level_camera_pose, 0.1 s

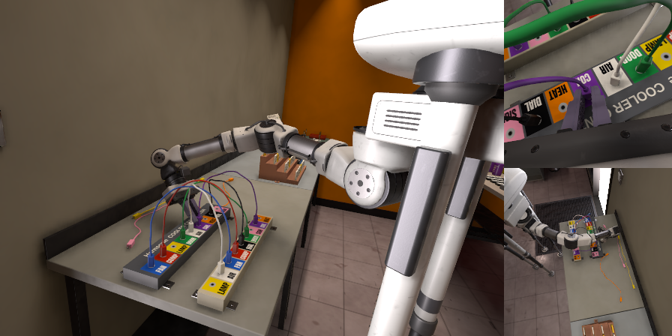R -145 396 769, 58 71 -39, -55 -1 -83, 12. Base. Camera 449, 2 27 96, 100 -8 0
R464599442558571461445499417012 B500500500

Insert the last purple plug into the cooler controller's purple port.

R464600442558571461445499417002
